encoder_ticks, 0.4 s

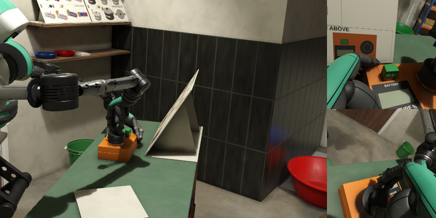R joints 106 21 -98 78 133 -72 -72, 474 44 107, 0 1 -100, -52 86 1, 27, tips 15 27 124, 25 68 125, 6 69 125, -10 43 56, -22 41 51. L joints 51 71 -58 109 112 -30 16, 498 146 42, -15 -76 -64, -98 20 -1, 96, tips 16 15 121, 22 -108 123, 4 -105 125, -12 -105 122, -28 -98 106. Torso joints 219. Base. Camera 509 -1332 572, 9 96 -27, 100 -8 6
3259,2283,934,2934,3565,1231,1233,27,15,27,124,25,68,125,6,69,125,-10,43,56,-22,41,51,2631,2854,1392,3292,3317,1706,2231,96,16,15,121,22,-108,123,4,-105,125,-12,-105,122,-28,-98,106,219,0,0,2048

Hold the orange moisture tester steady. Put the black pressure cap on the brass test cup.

3442,2390,744,3219,3385,1631,1866,12,17,54,115,22,55,121,6,54,119,-10,42,56,-21,41,52,2632,2853,1391,3292,3318,1696,2232,92,12,0,124,19,-87,128,5,-92,126,-11,-97,124,-28,-100,105,218,0,0,2048
